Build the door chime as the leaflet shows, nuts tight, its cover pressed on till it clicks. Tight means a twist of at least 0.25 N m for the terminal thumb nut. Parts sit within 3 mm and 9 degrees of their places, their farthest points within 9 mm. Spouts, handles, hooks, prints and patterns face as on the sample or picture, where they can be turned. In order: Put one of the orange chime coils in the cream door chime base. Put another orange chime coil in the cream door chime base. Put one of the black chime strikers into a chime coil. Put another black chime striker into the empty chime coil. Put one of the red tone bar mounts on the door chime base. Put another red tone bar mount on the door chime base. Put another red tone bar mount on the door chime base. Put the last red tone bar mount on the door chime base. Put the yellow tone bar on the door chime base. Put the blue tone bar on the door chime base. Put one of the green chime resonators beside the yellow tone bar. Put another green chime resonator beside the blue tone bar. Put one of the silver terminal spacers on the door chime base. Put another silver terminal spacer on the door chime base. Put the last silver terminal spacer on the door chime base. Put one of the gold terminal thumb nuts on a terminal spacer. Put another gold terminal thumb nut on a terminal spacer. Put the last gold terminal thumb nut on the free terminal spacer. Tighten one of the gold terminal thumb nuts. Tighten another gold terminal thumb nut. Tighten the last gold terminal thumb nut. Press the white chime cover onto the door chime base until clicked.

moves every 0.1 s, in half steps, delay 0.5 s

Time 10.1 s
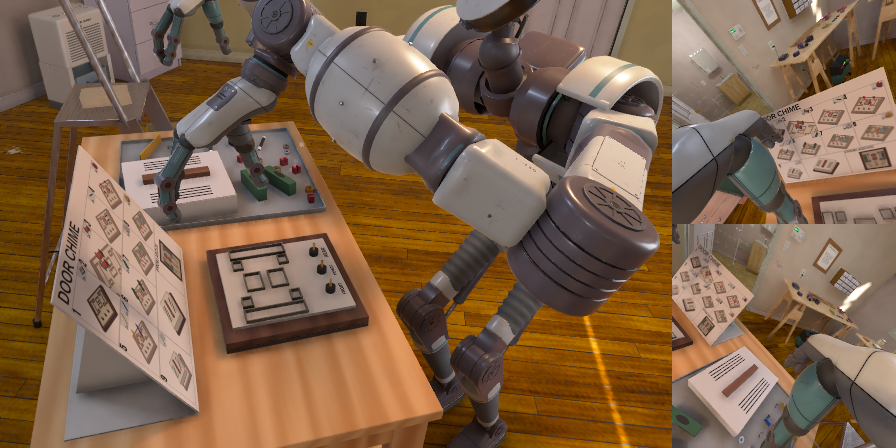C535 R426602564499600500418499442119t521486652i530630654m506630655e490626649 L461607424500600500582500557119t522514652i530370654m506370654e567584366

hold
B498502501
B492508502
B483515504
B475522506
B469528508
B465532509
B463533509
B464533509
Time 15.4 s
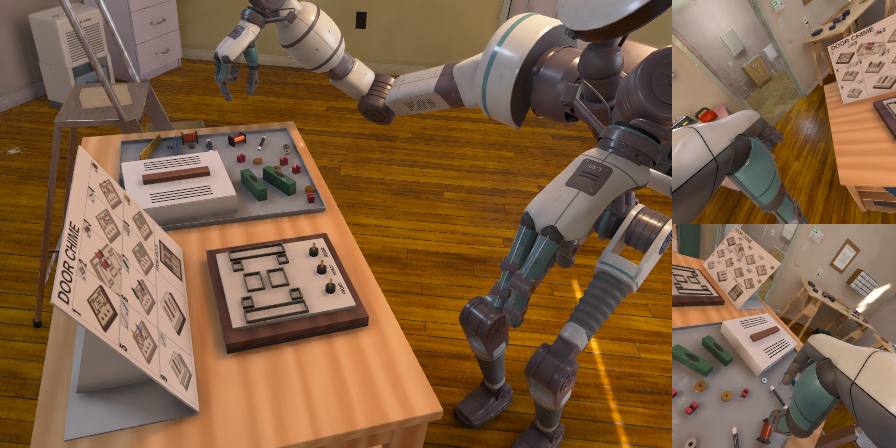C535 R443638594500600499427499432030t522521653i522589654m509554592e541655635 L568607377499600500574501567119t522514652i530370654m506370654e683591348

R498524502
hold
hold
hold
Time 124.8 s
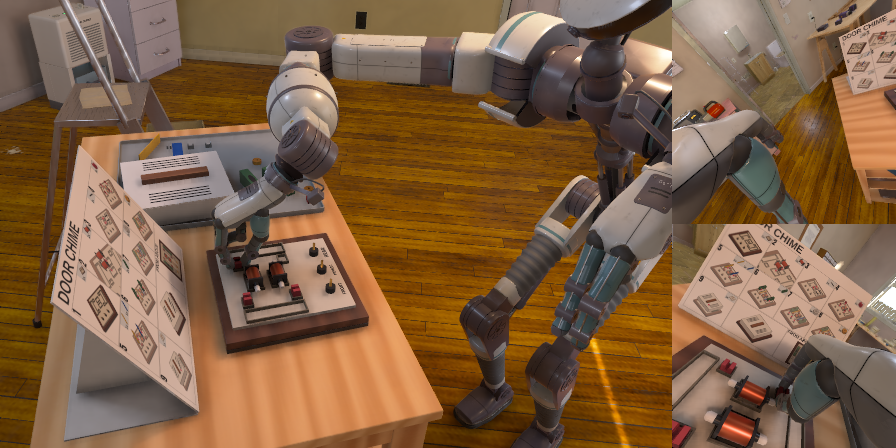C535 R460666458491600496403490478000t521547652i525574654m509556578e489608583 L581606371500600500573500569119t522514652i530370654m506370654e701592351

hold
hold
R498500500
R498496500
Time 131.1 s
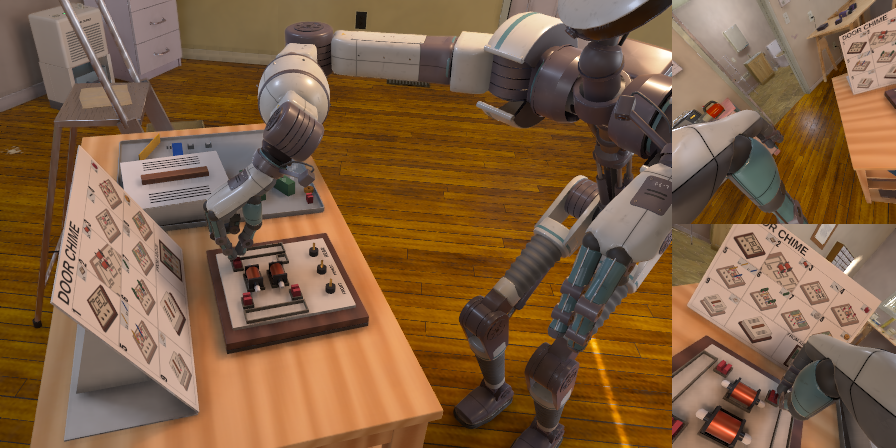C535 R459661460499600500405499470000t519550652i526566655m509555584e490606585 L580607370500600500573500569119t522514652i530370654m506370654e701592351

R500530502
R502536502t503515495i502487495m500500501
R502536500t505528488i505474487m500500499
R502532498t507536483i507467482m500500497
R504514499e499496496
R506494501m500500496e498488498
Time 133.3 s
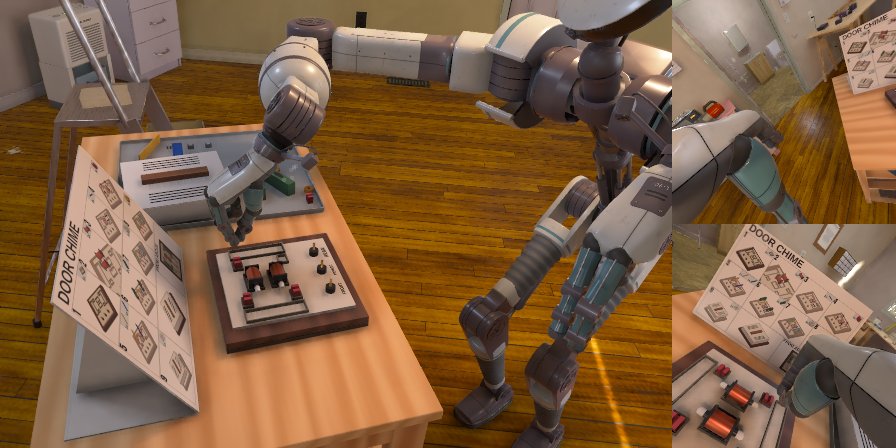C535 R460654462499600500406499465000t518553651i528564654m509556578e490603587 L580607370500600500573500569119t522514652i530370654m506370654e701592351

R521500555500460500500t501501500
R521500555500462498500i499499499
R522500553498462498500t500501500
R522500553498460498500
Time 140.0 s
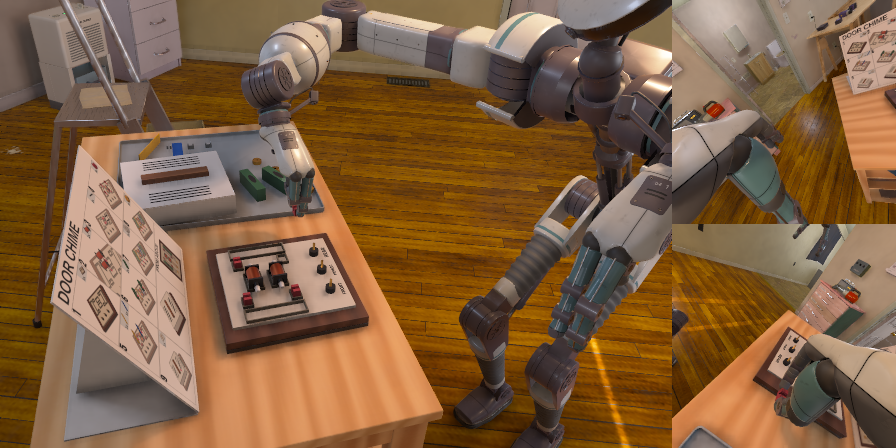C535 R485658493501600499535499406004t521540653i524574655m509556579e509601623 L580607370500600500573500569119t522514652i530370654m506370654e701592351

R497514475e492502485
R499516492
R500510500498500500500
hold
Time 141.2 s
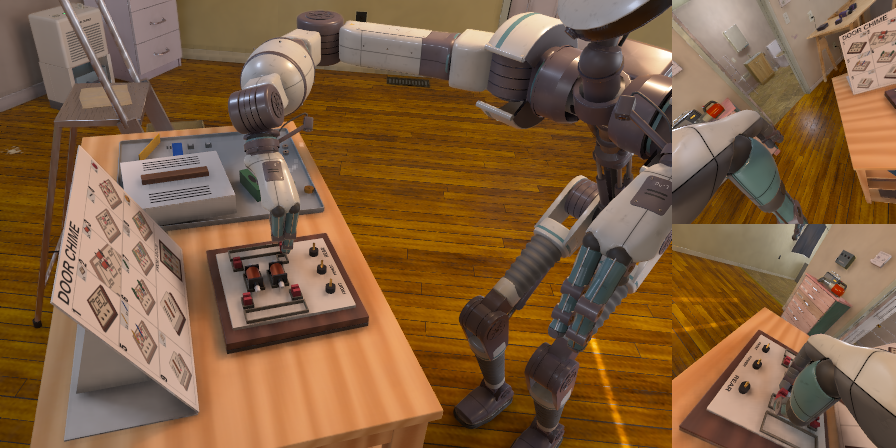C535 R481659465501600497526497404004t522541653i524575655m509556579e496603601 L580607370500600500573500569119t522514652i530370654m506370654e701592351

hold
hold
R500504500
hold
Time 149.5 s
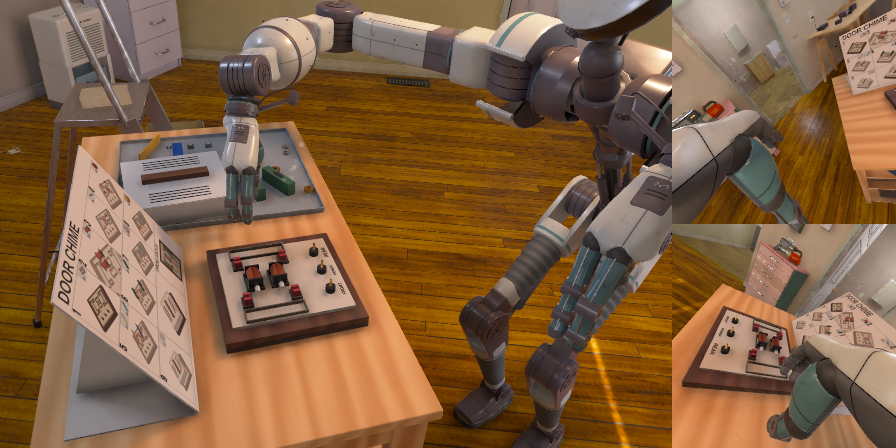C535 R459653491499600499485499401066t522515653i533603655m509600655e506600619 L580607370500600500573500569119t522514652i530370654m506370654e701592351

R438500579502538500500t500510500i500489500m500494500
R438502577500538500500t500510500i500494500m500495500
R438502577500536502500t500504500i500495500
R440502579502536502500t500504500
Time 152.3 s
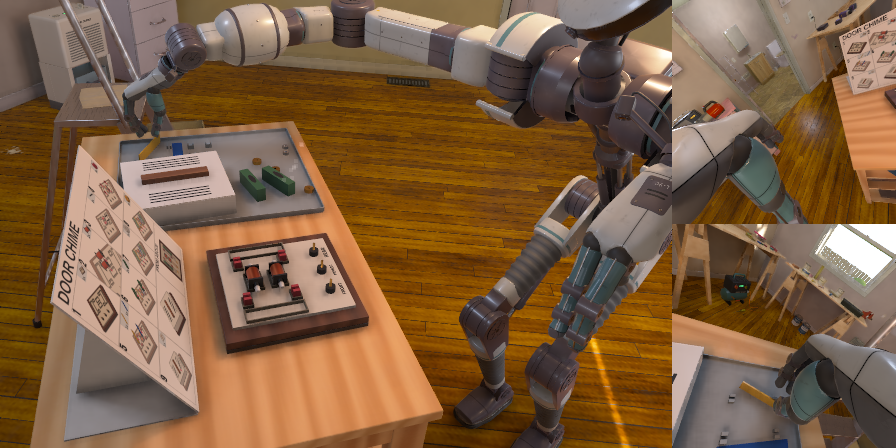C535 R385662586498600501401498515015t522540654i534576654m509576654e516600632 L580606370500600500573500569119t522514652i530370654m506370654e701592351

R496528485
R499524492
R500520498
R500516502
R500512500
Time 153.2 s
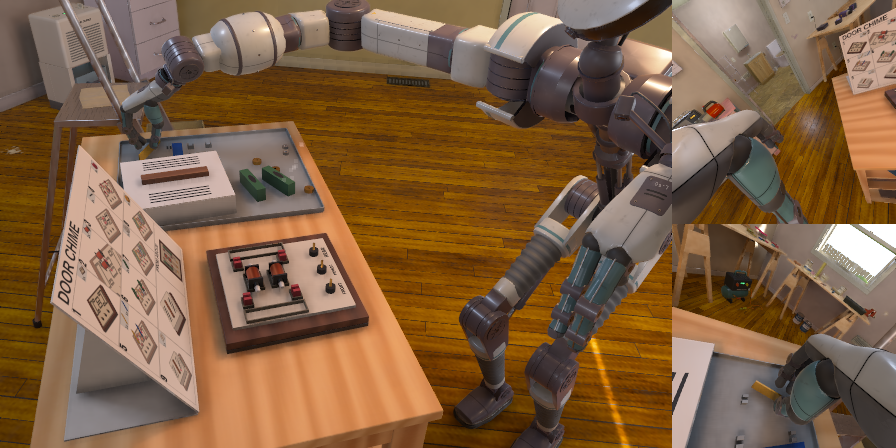C535 R384669582499600501401499515015t522540654i534576654m509576654e514601629 L580607370500600500573500569119t522514652i530370654m506370654e701592351

Rt500505499i500497500m500497500
Rt500506499i500495500m500496500
Rt500506500m500496500
Ri500495500m500496500
Rt500503500i500495500m500496500
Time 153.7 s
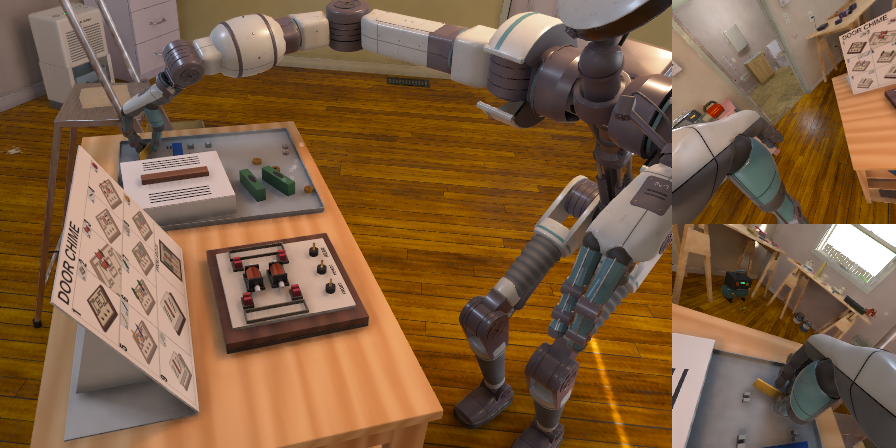C535 R384670582499600501401499515015t522540654i534576654m509576654e514602628 L580607370500600500573500569119t522514652i530370654m506370654e701592351

Rt500504500i500495500m500496500
Rt500505500i500495500m500495500
Rt500501500i500499500m501500500
Rt500506498i499497499m500498499
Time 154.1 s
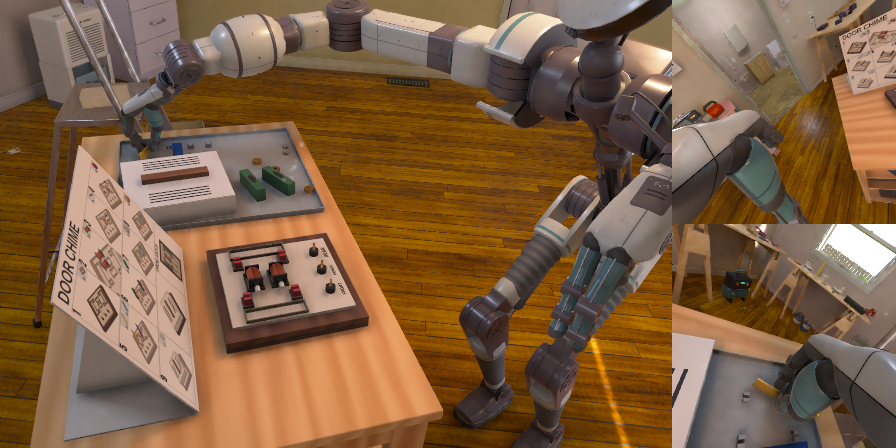C535 R384670582499600501401499515005t522546653i534571655m509572654e514602629 L580607370500600500573500569119t522514652i530370654m506370654e701592351

Rt501511495i498495497m499496497
Rt501515495i498493497m499494497
hold
Ri499492497m500494497
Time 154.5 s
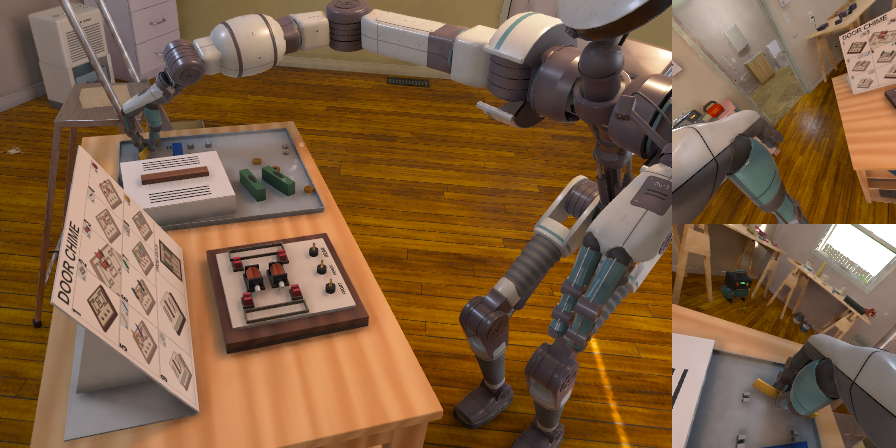C535 R384670582499600501401499515000t522547654i534567655m509568655e514602629 L580607370500600500573500569119t522514652i530370654m506370654e701592351

hold
hold
R500484500
R502468496500498500500
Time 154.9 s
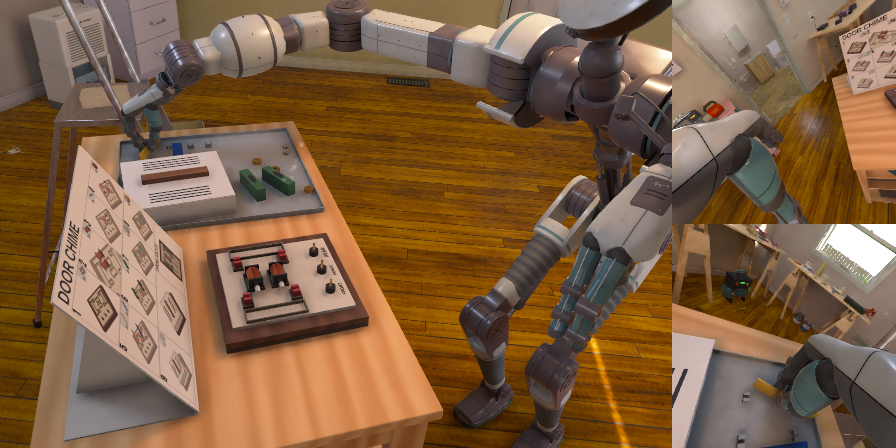C535 R384670582499600501401499515000t521549653i533567655m509568654e514602628 L580607370500600500573500569119t522514652i530370654m506370654e701592351

R510452485500494500500
R520446472500490500500
R532442450500480500500
R545444433500472500500
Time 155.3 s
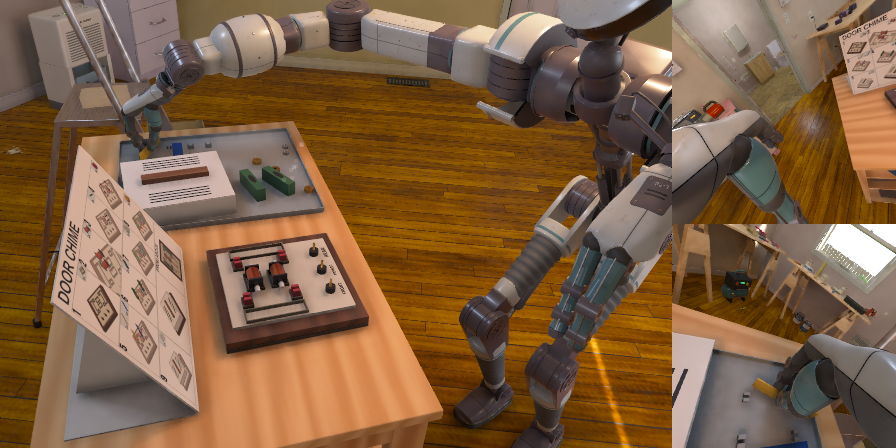C535 R384670582499600501401499515000t522549653i534567655m509568654e514602628 L580607370500600500573500569119t522514652i530370654m506370654e701592351

R554450420500468500500
R559458413498466498500
R560466409498462498500
R562472407498462498500
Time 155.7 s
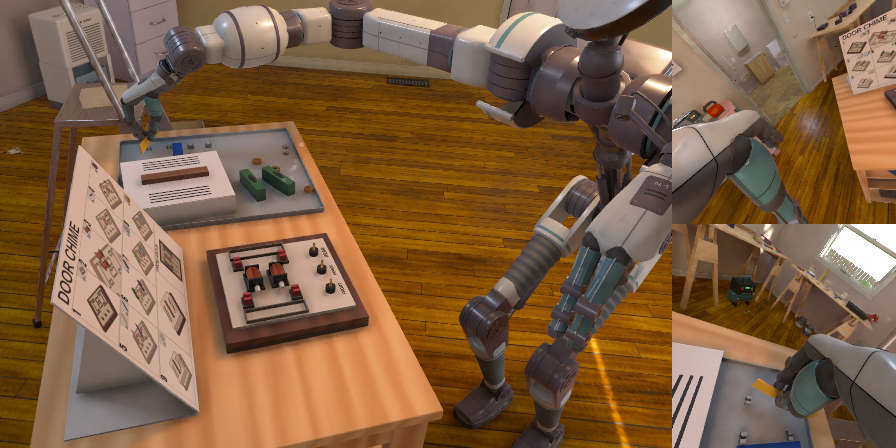C535 R386660578499600501401499510000t522549653i534567655m510568654e515600630 L580607370500600500573500569119t522514652i530370654m506370654e701592351

R562476407498462500500
R562480405498462500500
R564482405498462498500
R564486405498462498500
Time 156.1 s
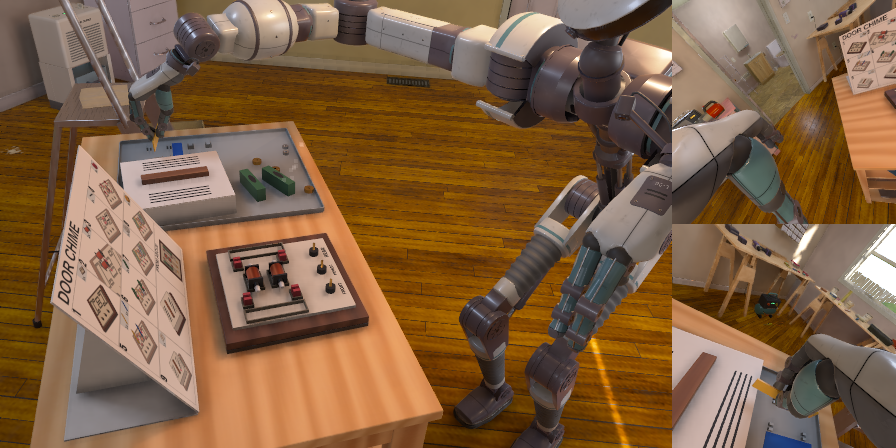C535 R398650560498600500401498486000t522549653i534567655m510568654e518599633 L580607370500600500573500569119t522514652i530370654m506370654e701592351

R562488405500462498500t502514495e484494486
R562490405500462498500e480492481
R562490403498462500500e480496479
R564494405498460500500e477498475
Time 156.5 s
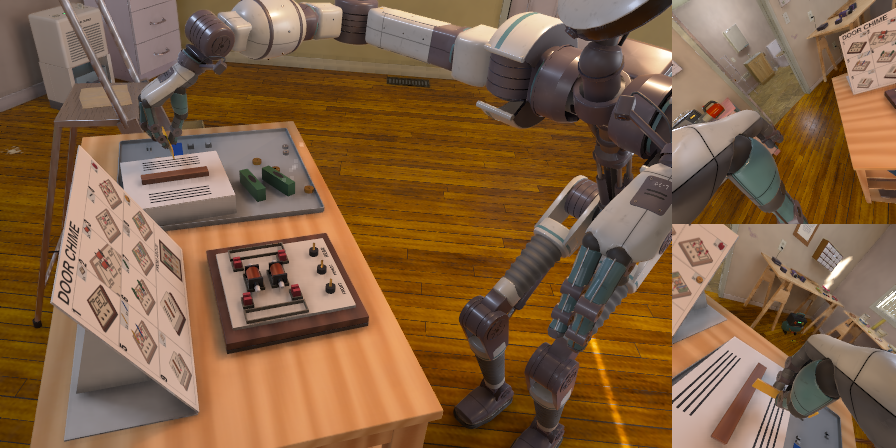C535 R411645541498600500408498460000t522549653i534567655m510568654e518599633 L580607370500600500573500569119t522514652i530370654m506370654e701592351

R564494403498460498500
R562494405498462498500
R562498405498462498500
R562498405498462500500
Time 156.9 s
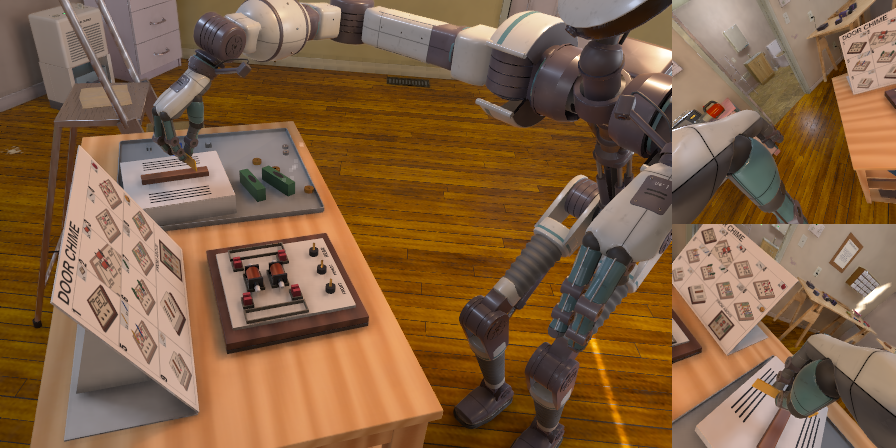C535 R424643521498600500423498437000t522549653i534567655m510568654e515598630 L580607370500600500573500569119t522514652i530370654m506370654e701592351

R564500405498462500500e467498454
R564500405498462498500e464496445
R562502405498462498500e465498443
R562506405498462498500e463502437
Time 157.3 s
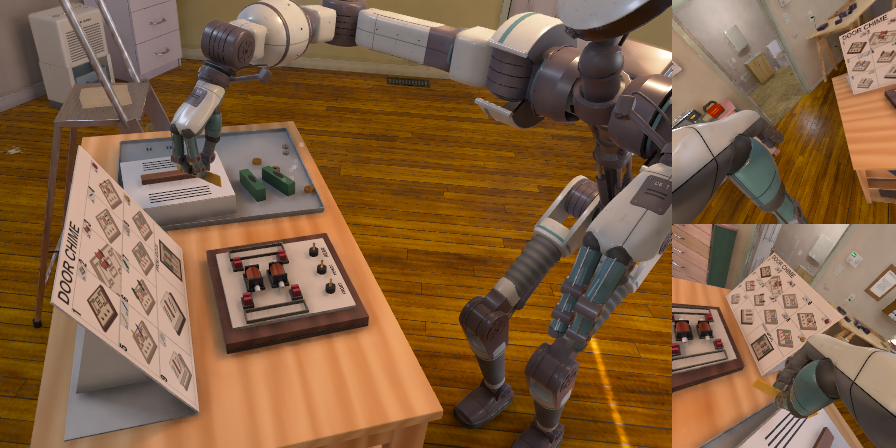C535 R437641501498600499444498417000t522549653i534567655m510568654e510598624 L580606370500600500573500569119t522514652i530370654m506370654e701592351

R562508407498462500500e464504433
R562508407500462500500e465506427
R562510407500462500500e465508421
R562512407498462500500e468506419
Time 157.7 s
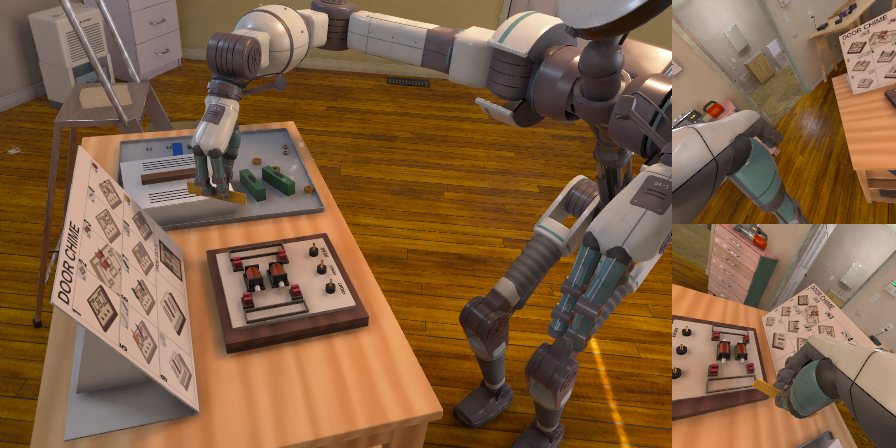C535 R451641481499600498469498405000t522549653i534567655m510568654e503598614 L580606370500600500573500569119t522514652i530370654m506370654e701592351

R561520411498464498500
R555522414498466498500
R547528429498472500500
R535534448498480500500
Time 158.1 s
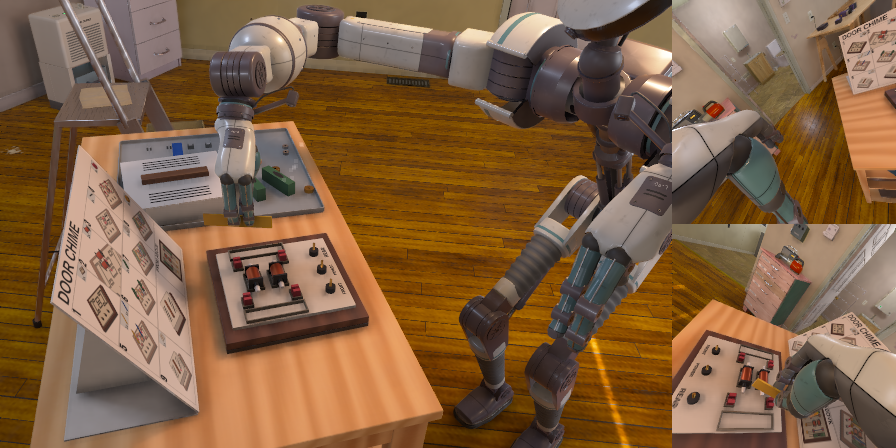C535 R464643461499600498496498400000t522549653i534567655m510568654e495598599 L580606370500600500573500569119t522514652i530370654m506370654e701592351

R520536472500488500500e494512469
R507536491e499508492
R500520500
hold
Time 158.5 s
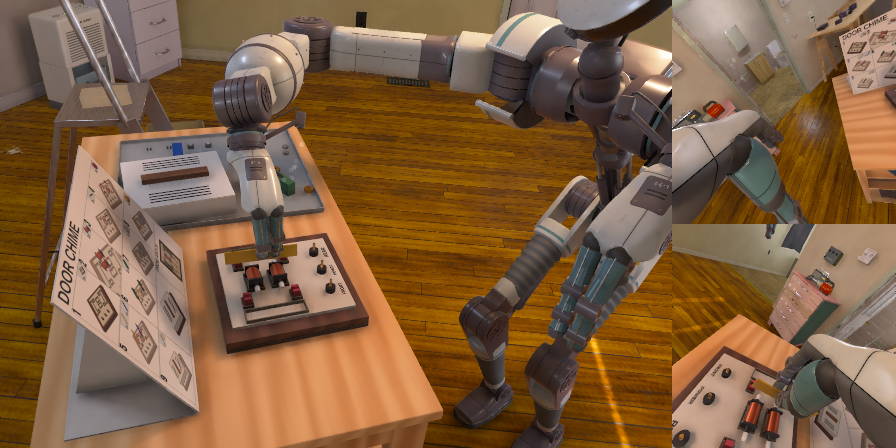C535 R477648442500600497522497403000t522549653i534567655m510568654e488601582 L580607370500600500573500569119t522514652i530370654m506370654e701592351

hold
hold
R502512500498502502500
R502522502496504501500
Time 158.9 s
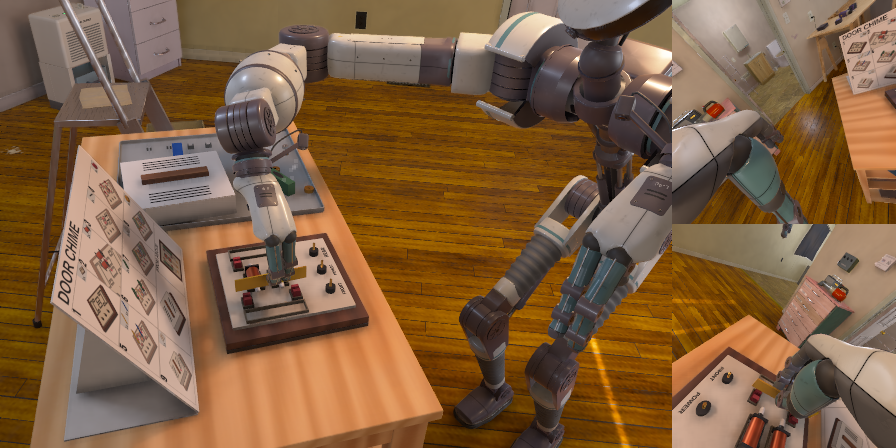C535 R480655437500600497529497404000t522549653i534567655m510568654e487604574 L580607370500600500573500569119t522514652i530370654m506370654e701592351

R500526502498504502500
R500522502
R502516500t503514495m499493497
R500512500
R500506500
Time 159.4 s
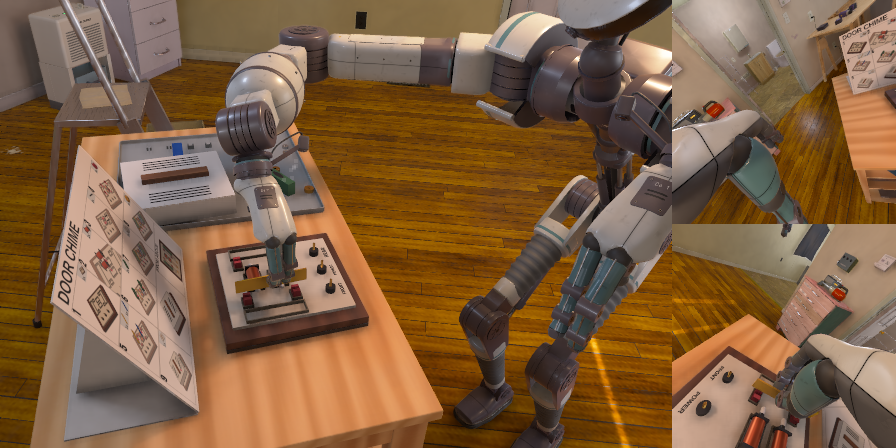C535 R480656437500600496529497404000t522549653i534567655m510568654e487605574 L580607370500600500573500569119t522514652i530370654m506370654e701592351

hold
R500500500
hold
Rt502510497i498494498m499495498
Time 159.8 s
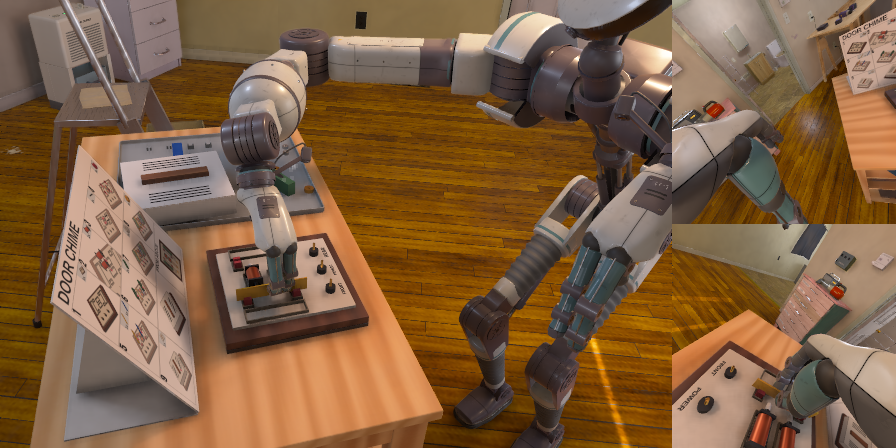C535 R480661437499600495527496404000t522549653i534567655m510568654e487607576 L580607370500600500573500569119t522514652i530370654m506370654e701592351

Rt501504499i499498499m500498499
Rt500499500i500501500m500501500
hold
Rt500499500i500501500m500501500
Ri500501500m500501500
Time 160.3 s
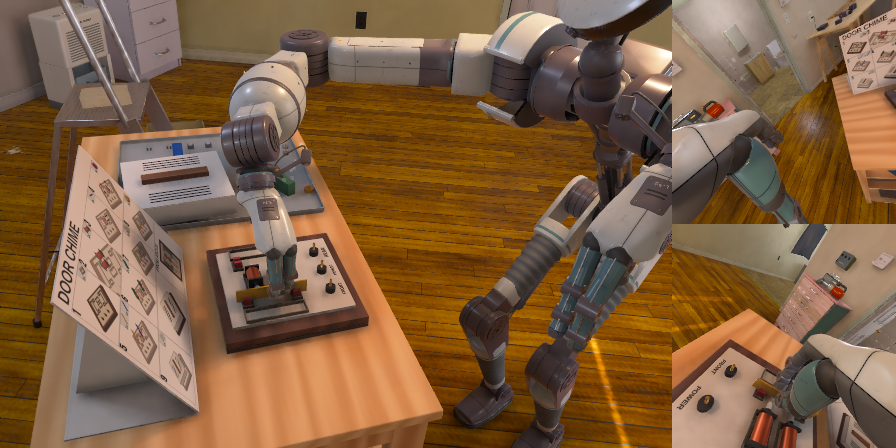C535 R480661437499600495527496404000t522549653i534567655m509568654e487607576 L580607370500600500573500569119t522514652i530370654m506370654e701592351

Rt500497500i500503500m500503500
Rt500496500i500503500m500504500
Ri500503500m500503500
Ri500502500m500501500
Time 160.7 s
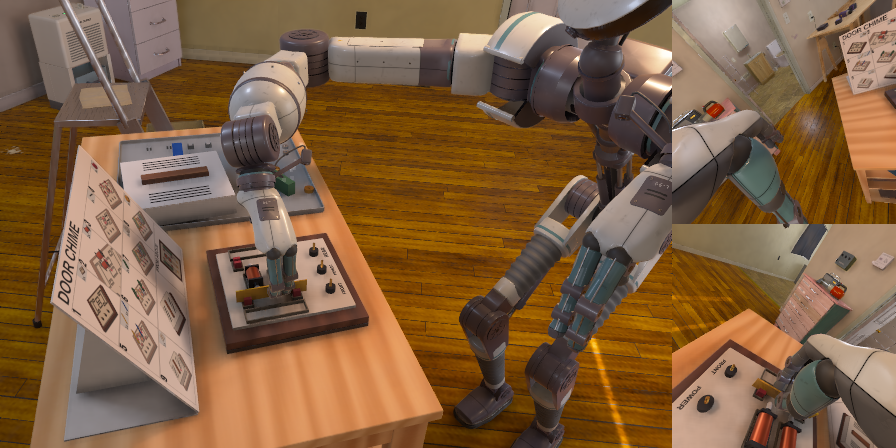C535 R480661437499600495527496404001t522547653i534568655m509569654e487607576 L580607370500600500573500569119t522514652i530370654m506370654e701592351

hold
hold
R500492500
R500484500
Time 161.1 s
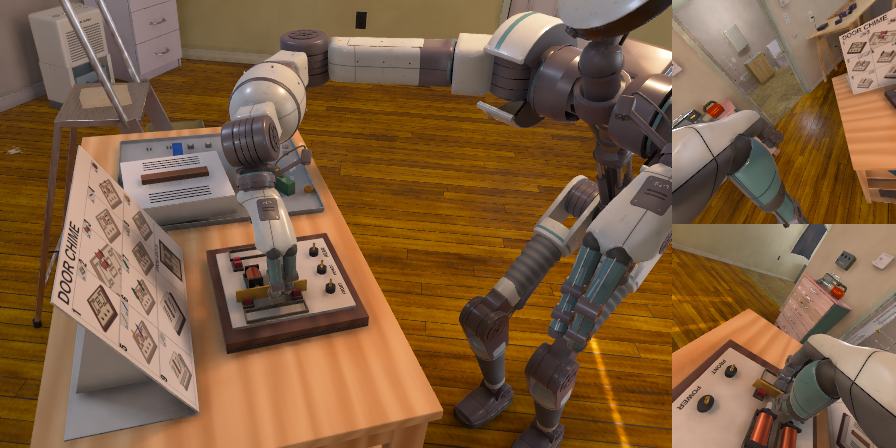C535 R480661437499600495527496404007t522544653i534571655m509572654e487607576 L580607370500600500573500569119t522514652i530370654m506370654e701592351

R500476500
R500474500
R500482500
Re500492502
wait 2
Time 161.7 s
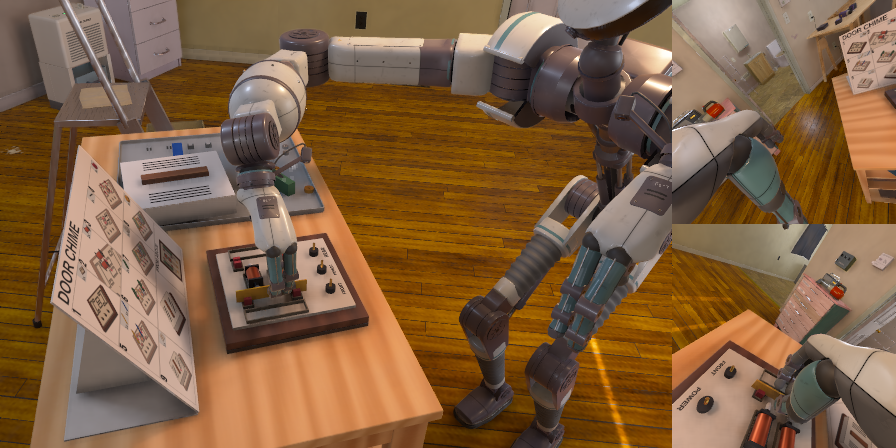C535 R480660437499600495527496404009t522543653i534572655m509573654e487607576 L580607370500600500573500569119t522514652i530370654m506370654e701592351

Ri500501500
Rt499494501i499509502m499497497
Rt499477503i497527504m498485482
Rt500460502i495542502m498479460
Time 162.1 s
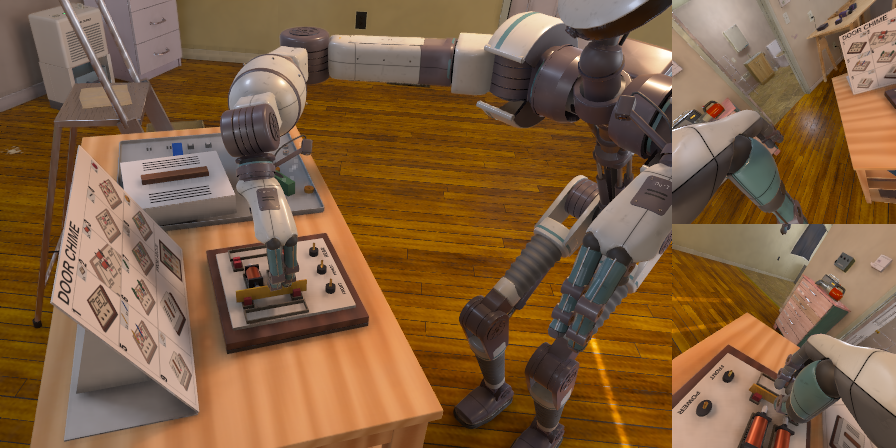C535 R480656437499600495527496404009t522543653i534572655m509573654e487605576 L580607370500600500573500569119t522514652i530370654m506370654e701592351

Rt500454498i491544497m499486449
Rt500463495i493532494m501497460
Rt500479496i492516495m502501481
Ri496505498m501500494
Rm500501497
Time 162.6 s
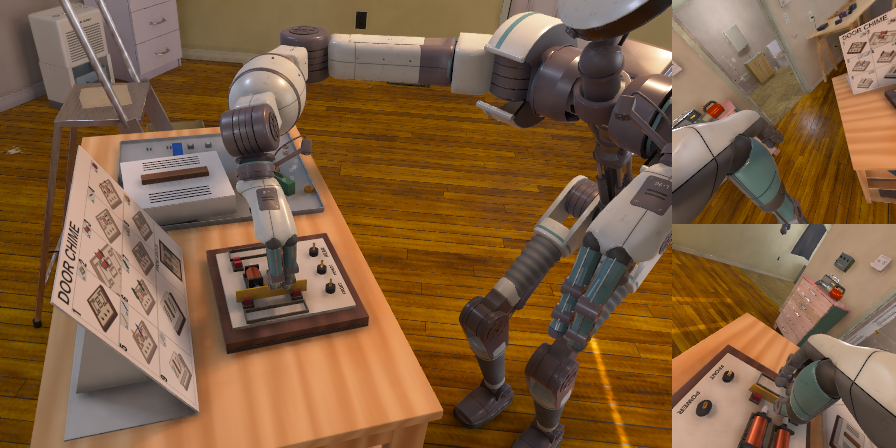C535 R480656437499600495527496404018t521536655i533583657m509567649e487605576 L580607370500600500573500569119t522514652i530370654m506370654e701592351

Rm500501497
R500498502t500501501i499498501
R495492511500504500500t500505501i499495501
R487486525500508500500t500508501i499492501
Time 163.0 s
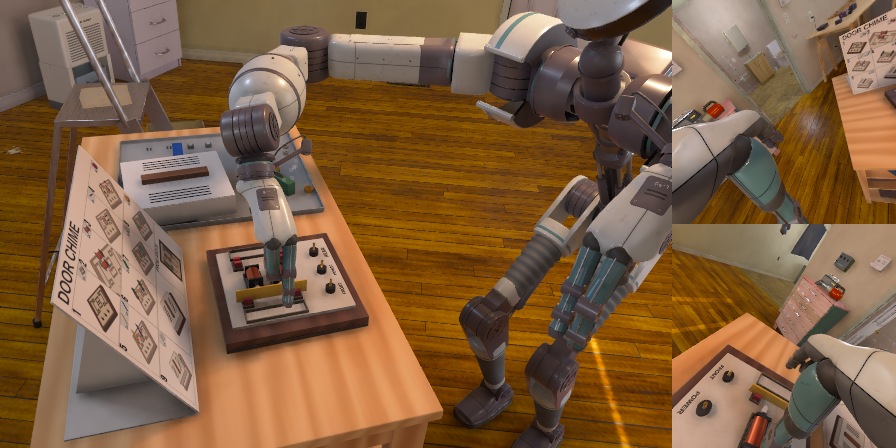C535 R480656437499600495527496404081t521489652i524627654m508554596e487605576 L580607370500600500573500569119t522514652i530370654m506370654e701592351

R477486541500512500500t500510501i500490501
R469488557500518500500t500510500i500490500
R460490576500524500500t500511500i500490500e523488575
R453490591500528500500t500511500i500490500e530484586
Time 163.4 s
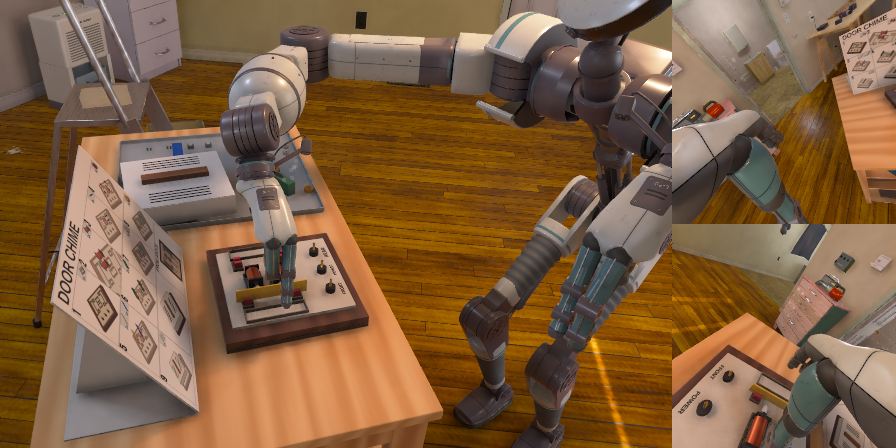C535 R480656438499600495527496404084t521487652i522627653m509554593e487605576 L580607370500600500573500569119t522514652i530370654m506370654e701592351

R448490598500530500500t500511500i500489498e535486591
R447494600500530498500t500510497i501489492e538492585
R447498600502530498500t501511490i502489487e540496582
R447498600502530500500t502511484i503491483e541492576
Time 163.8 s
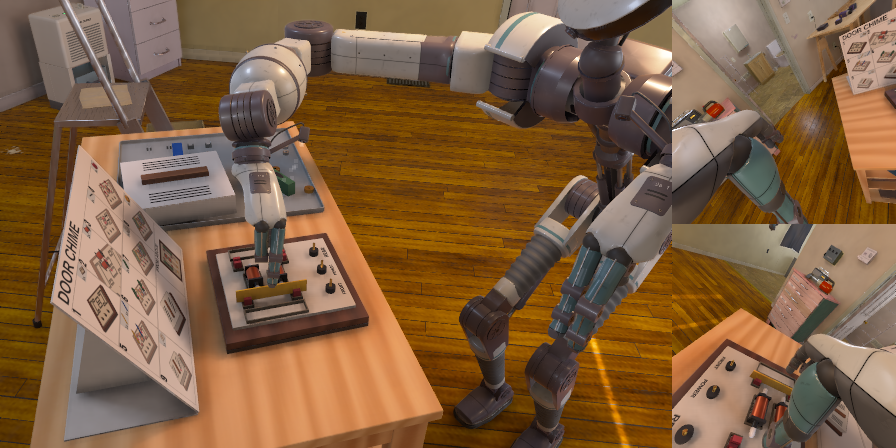C535 R475654447499600496516496401065t521499653i521615654m509554593e489604584 L580607370500600500573500569119t522514652i530370654m506370654e701592351

R447500600502532500500t502509483i502491488e545494576
R445498600502532500500t501507489i501495494e544498568
R447498600502530500500t501508495i501497499e545496564
R447502602502530500500t500504499i500497500e543494558
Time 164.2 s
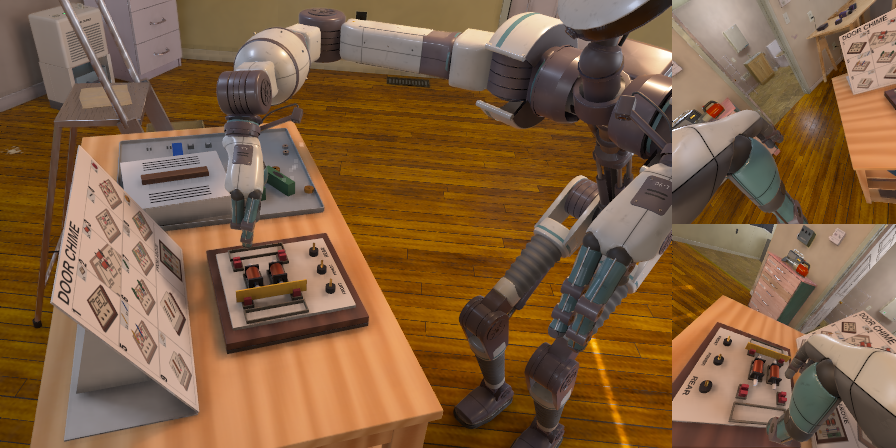C535 R464652468499600496494495400044t522513652i522600650m509554593e496601603 L580606370500600500573500569119t522514652i530370654m506370654e701592351

R445500600500532500500t500501500
R445502600500532500500i500498500
R447504600502530500500t500502500
R447504600502530500500t500502499i500497499m500500499
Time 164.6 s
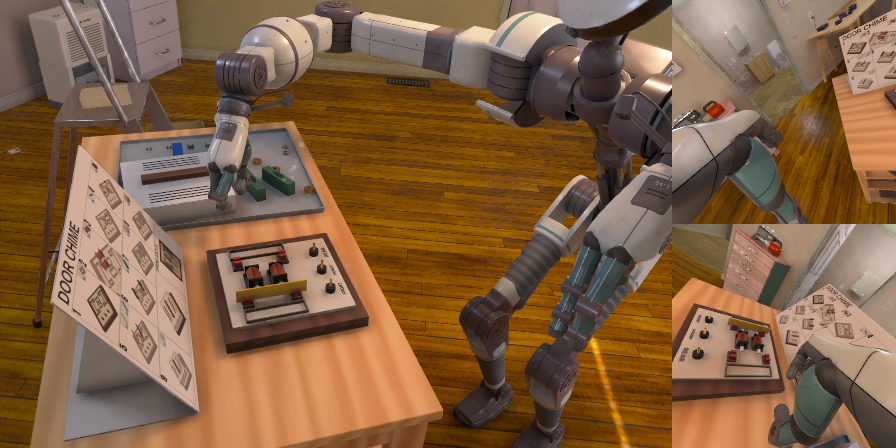C535 R453652490498600497472496404027t524525634i525590635m509554593e506600618 L580606370500600500573500569119t522514652i530370654m506370654e701592351

R447506600502530498500t500501500i500499500m500501500
R445506600502532500500t500501500m500501500
R445506600502532500500i500501500m500500501
R447508600500532500500i500501500
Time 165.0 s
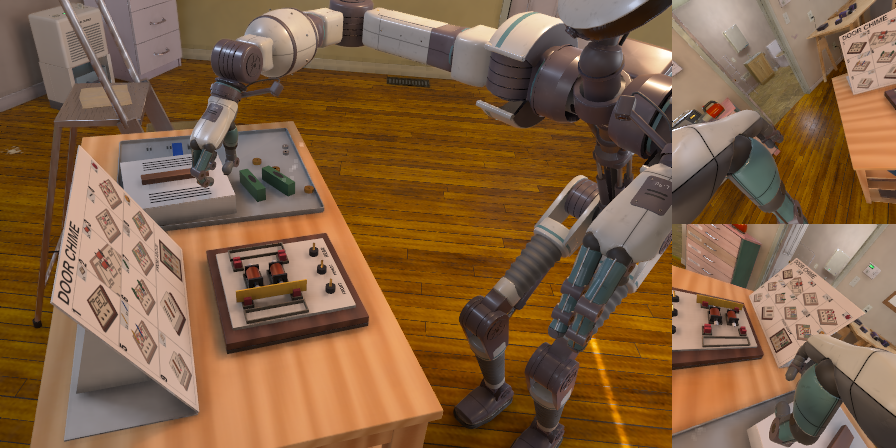C535 R441652511498600497451496413023t524527634i525587635m509554593e515599630 L580607370500600500573500569119t522514652i530370654m506370654e701592351

R447510600500530500500
R447510600502530500500
R447514600502530500500e518504514 Le500500502
R447516600502532500500e515506512 Le500500502
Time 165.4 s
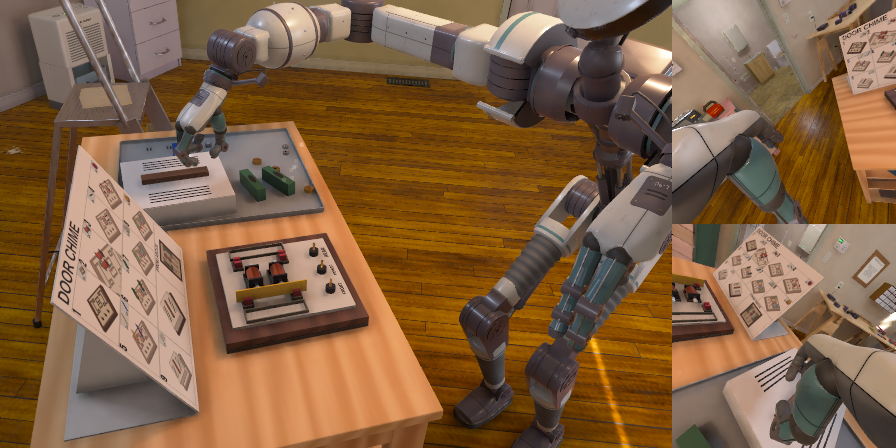C535 R430653533498600499432498426021t524529634i525586635m509555593e523599638 L580607370500600500573500569119t522514652i530370654m506370654e701592351

R446520598502532500500
R446520596502530500500
R453530589502528500500
R460534578500524502500
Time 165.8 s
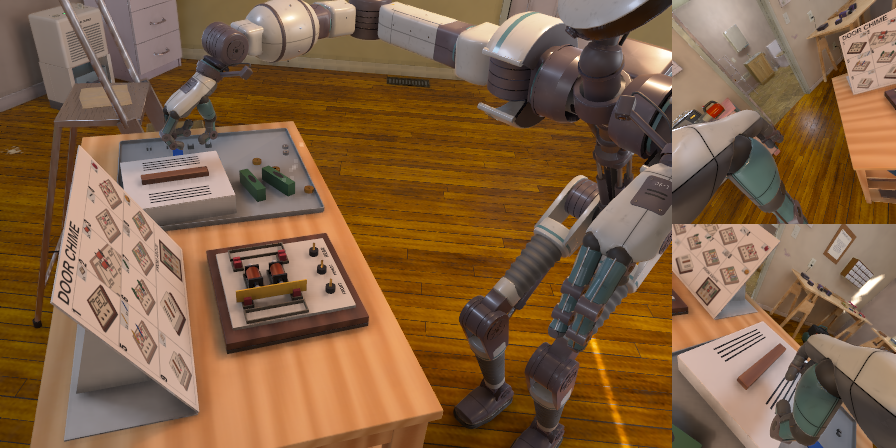C535 R419655554499600499418498443020t524530634i525587635m509554593e528598642 L580606370500600500573500569119t522514652i530370654m506370654e701592351

R474542551500516502500
R485542526502508502500
R495530507
hold
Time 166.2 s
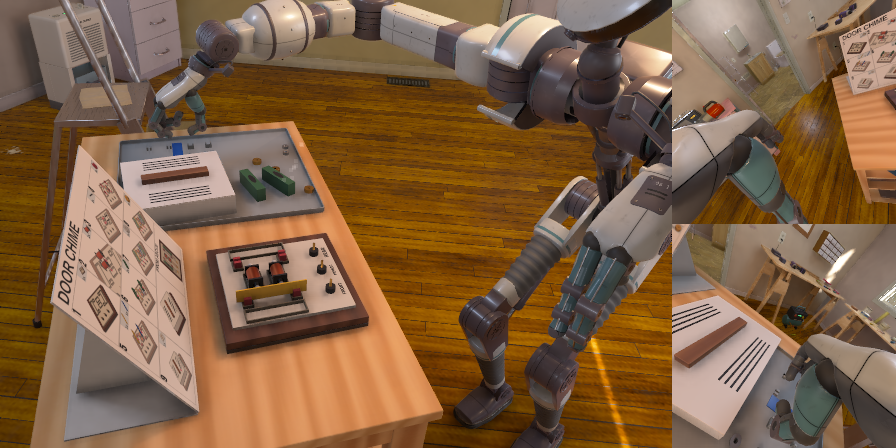C535 R407660575500600499407499463020t524530634i525587635m509554593e530598644 L580606370500600500573500569119t522514652i530370654m506370654e701592351

hold
hold
R500512500500500498500
R498526500
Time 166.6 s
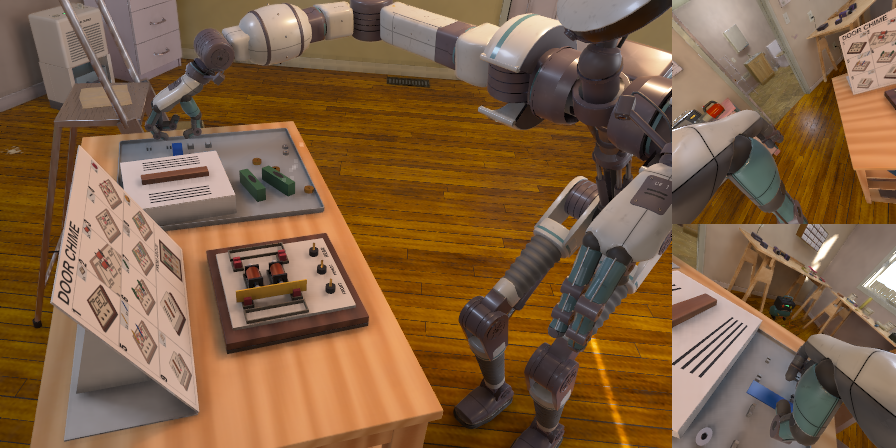C535 R402668584499600500404499473020t524530634i525587635m509554593e530599644 L580606370500600500573500569119t522514652i530370654m506370654e701592351

R498536500
R500534500
R500528500
R500522500
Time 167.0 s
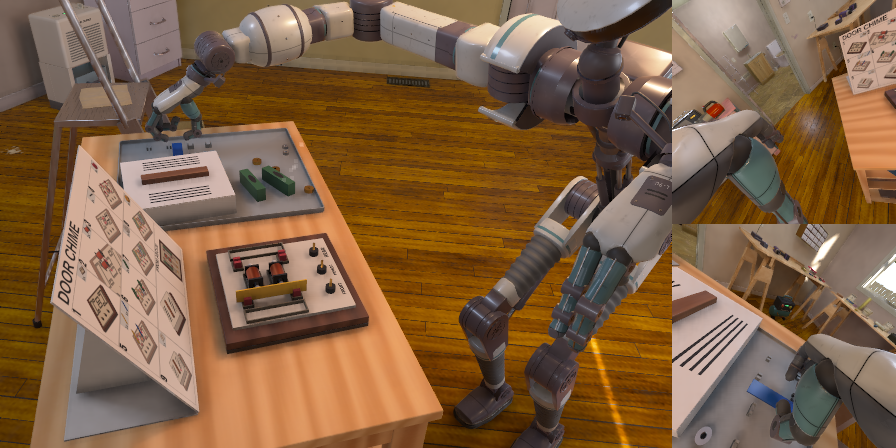C535 R403668584498600500404498473020t524530634i525587635m509554593e530599644 L580606370500600500573500569119t522514652i530370654m506370654e701592351

R500518500
R500512500
R500506498
hold
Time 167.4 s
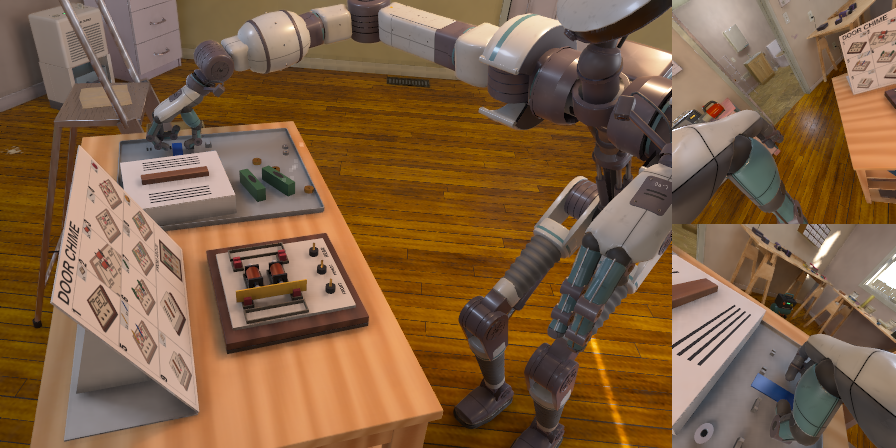C535 R402675585499600500404500473020t524530634i525587635m509554593e528599643 L580607370500600500573500569119t522514652i530370654m506370654e701592351

hold
hold
R500502500t500504500i500497501
R500500500t500505500i500496501
